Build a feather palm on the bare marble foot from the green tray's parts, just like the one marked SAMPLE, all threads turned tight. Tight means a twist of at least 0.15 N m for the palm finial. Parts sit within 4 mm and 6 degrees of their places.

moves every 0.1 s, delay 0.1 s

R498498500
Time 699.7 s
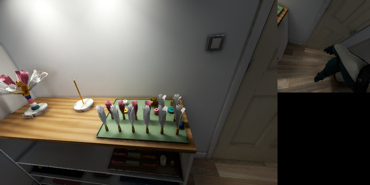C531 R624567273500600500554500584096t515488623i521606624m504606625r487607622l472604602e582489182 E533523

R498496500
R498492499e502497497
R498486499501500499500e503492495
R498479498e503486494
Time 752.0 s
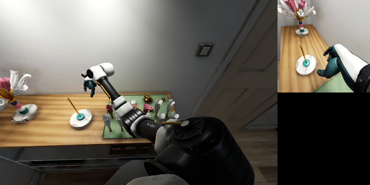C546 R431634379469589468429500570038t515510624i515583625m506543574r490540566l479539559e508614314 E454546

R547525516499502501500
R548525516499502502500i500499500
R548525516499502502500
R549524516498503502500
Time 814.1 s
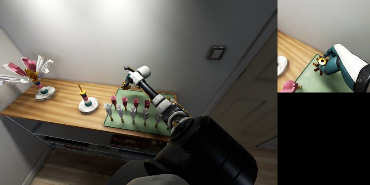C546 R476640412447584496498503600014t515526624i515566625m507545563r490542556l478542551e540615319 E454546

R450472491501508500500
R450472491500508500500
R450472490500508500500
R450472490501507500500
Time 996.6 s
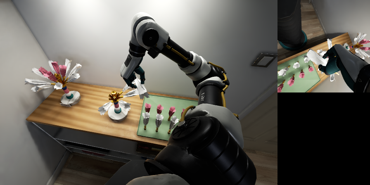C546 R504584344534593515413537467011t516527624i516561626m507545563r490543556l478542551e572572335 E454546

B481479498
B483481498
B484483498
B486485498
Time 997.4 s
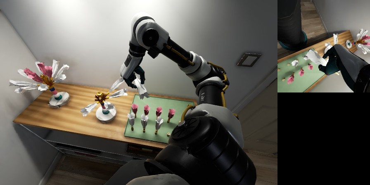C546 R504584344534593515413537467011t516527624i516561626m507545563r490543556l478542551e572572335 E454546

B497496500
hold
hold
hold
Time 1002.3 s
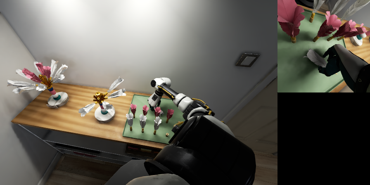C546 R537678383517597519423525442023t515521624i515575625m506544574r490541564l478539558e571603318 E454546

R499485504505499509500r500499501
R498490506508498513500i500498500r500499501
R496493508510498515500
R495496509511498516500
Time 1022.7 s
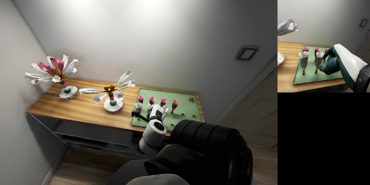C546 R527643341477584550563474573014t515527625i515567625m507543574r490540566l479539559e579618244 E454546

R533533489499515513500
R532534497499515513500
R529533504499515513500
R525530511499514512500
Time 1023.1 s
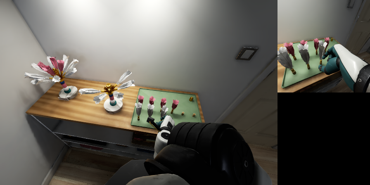C546 R540657339473580554581488558014t515527625i515567625m507543574r490540566l479539559e591608248 E454546

R521526515499512511500
R514519515499509508500
R508512511499506505500
R503505505
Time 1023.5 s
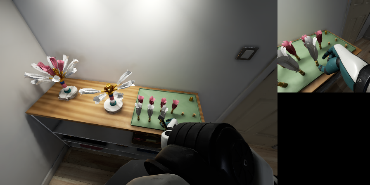C546 R547666345470577557588499547014t515527625i515567625m507543574r490540566l479539559e595606256 E454546

hold
hold
R498498500
hold
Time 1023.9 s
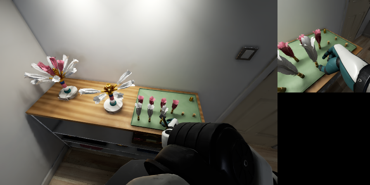C546 R548667345470577557589500546014t515527625i515567625m507543574r490540566l479539559e596605257 E454546

hold
hold
R498499500
R497499501
R497499501
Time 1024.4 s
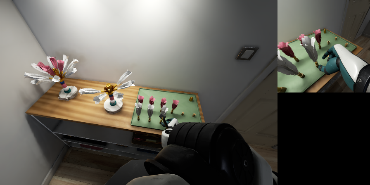C546 R547667346470577557589500546014t515527625i515567625m507543574r490540566l479539559e595606257 E454546

hold
hold
R497502503t500503499i500498499
R496506506t500508498i501493498m500500498r500500499l500500499
R494511510t500503500i500498500m500501500r499500500l501500500
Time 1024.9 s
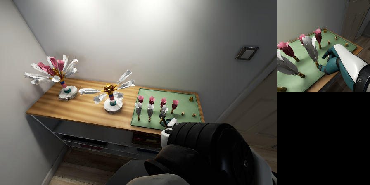C546 R547668347470577557589500546012t515528624i515566625m507543574r490540566l479539559e594608258 E454546

R494515513t500505499i500496499m500500499r500500499l500500499
R493516514t501507499i501494499m500500497r500500497l501500497
R493514512t500497501i500502501m500500501r500500501l500500501
R495510508500501500500
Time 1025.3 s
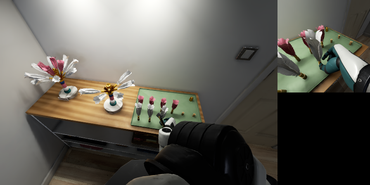C546 R545674352470577557589500546001t516535623i516560624m507543571r490540564l479539557e588614259 E454546

R497506504r500500502l500500502
R498502502
hold
hold
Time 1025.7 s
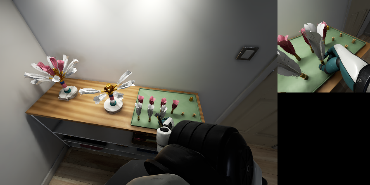C546 R544677354471577557589500545011t515529625i516566626m507543574r490540566l479539559e586615260 E454546

hold
hold
Rt500507500i500495500
hold
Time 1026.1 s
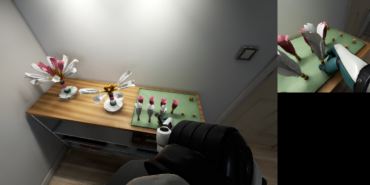C546 R544677354471577557589500545010t515529625i516565626m507543574r490540566l479539559e586615260 E454546

Ri500494500
Rt500506500i501494500
Rt500505500i501494500
Rt500502499i500498499
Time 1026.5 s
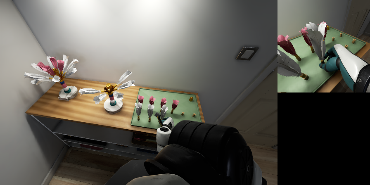C546 R544677354471577557589500545001t515536625i516559626m507544574r490540566l479539559e586615260 E454546

Rt500506497i500494497m500500499r500500499l500500499
Rt501510496i501490496m500500497r500500497l500500497
Rt501512496i502489496l501500497
Rm500500497r500500497
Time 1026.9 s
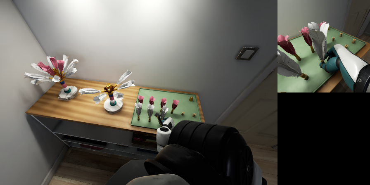C546 R544677354471577557589500545000t515536624i516558625m507544572r490540563l479539557e586615260 E454546

R499497500m500500497r500500497l501501498
R499495500m500500497l501501498
R499491500t501508498i501493498m500500497r500500497l500500498
R498486500t500505499i500496499m500500497r500500497l500500498
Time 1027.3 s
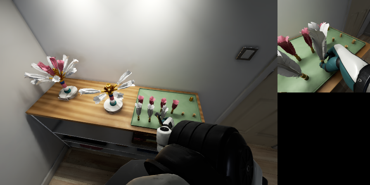C546 R544675354471577557589500545000t515537624i516558625m507544568r490540561l479540555e587615260 E454546

R498479502500499499500m500500497r500501498
R497472507499498497500l500501499
R495465515498497494500t501505498r499502500
R491460523497496491500m500500501
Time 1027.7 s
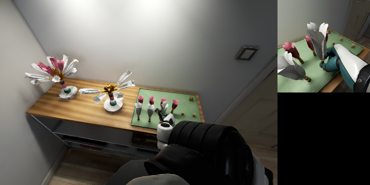C546 R543664357472579555588497548000t515537625i516559625m507544566r490541559l479541553e592610267 E454546

R487459530496494489500i501494498
R483459535496493488500
R478460537496493488500
R474462536495493489500
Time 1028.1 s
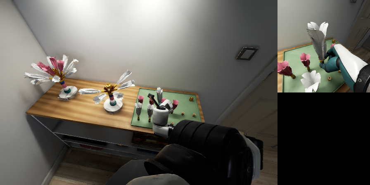C546 R538648370481585548582487556000t515536624i516558625m507544567r490542559l478541553e592605288 E454546

R470463535494493490500
R467465534494492491500
R465467533494491492500
R463468532494491492500
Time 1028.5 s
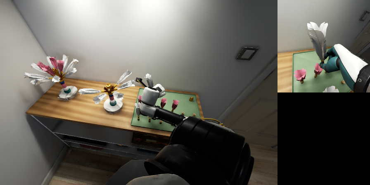C546 R526634384487591538573482566000t515536624i516558625m507544567r490542559l478541553e575614300 E454546

R461468531494491492500
R458470530494491492500t501507498m500500499
R455472527494490493500
R453474523493490493500r500500499
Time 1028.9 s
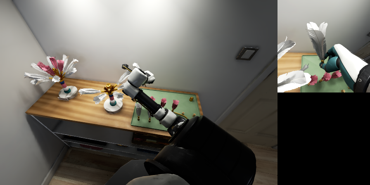C546 R509623396493596528561482577000t515536624i516558625m507544566r490542559l478541553e544621310 E454546

R450477519493490492500t501508498i501494498m500500499l500500499
R447481514493491492500
R445486509494491492500i501493498m500501498r500501499
R445490506494491493500r500501499l500501499
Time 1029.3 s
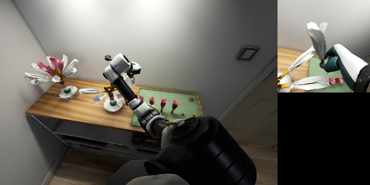C546 R486615402502599515547485587000t515537624i516558625m507545565r490542558l478541552e513615316 E454546

R445495504494490493500i501492498r500501498
R447499503494491493500m500500499
R449504502494492493500t501509497i501491497
R452508500494492494500
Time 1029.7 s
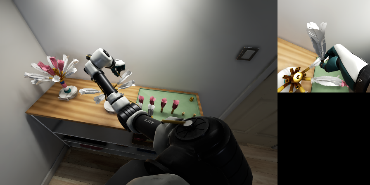C546 R466616404510599508536489593000t515537624i516558625m507545564r490543556l478542551e493604316 E454546

R456511498495492495500t501510497i501490497
R460514496496493495500t501511496i502490496m500500499l501500499
R464516492496493495500
R467519489495493495500t501509497i501491497
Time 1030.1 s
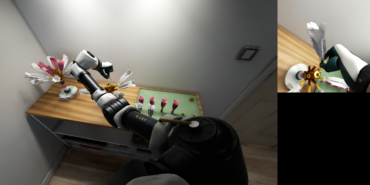C546 R449622402518598502525494597000t515537624i516558625m507545563r490543556l478542551e482594315 E454546

R471519487496494495500t501508498i501493498
R474519485496495496500t500504499i500496499m499500501l500500501
R480516486497496497500m499500502r500500502l500499502
R487511490498497498500t501504499m500499503r500499502
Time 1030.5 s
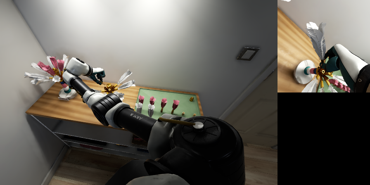C546 R439630397525597497517499599000t515537624i516558625m506545563r490543556l478541551e476587313 E454546

R493506493499498499500r500499502l501499502
hold
hold
hold
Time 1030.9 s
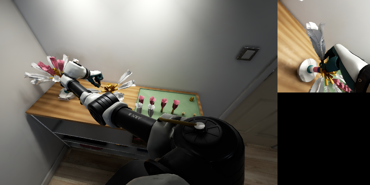C546 R437632396526597497515499599000t516536624i516558625m507544566r490542559l479540553e474586312 E454546

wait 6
R502498497
hold
hold
hold
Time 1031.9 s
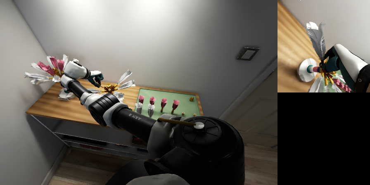C546 R437632396526597497515499599000t516536624i516558625m507544566r490542559l479540553e475587312 E454546

R501498498
R501499498
R502500497499500500500
R503501497
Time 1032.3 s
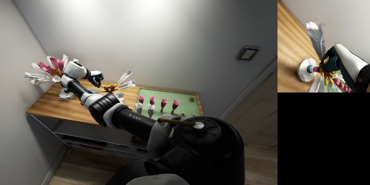C546 R438633395525597496515500599000t516536624i516558625m507544566r490542559l479540553e475588312 E454546

R504501497
R504501498
R503499498
R503499498
